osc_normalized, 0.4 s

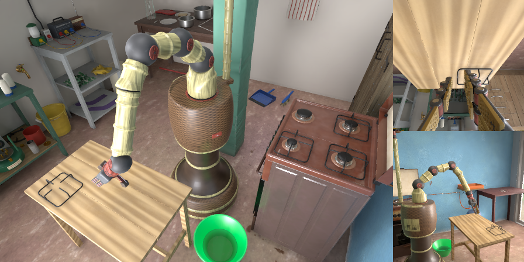R 228 -634 783, -54 -41 -73, 61 -79 -1, 24. Base. Camera 1055 -500 1658, -69 30 -66, 44 90 -4

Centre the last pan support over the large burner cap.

[-0.254, -0.554, -0.085, -0.003, 0.001, -0.070, 0.64, 0.000, 0.000, 0.000]
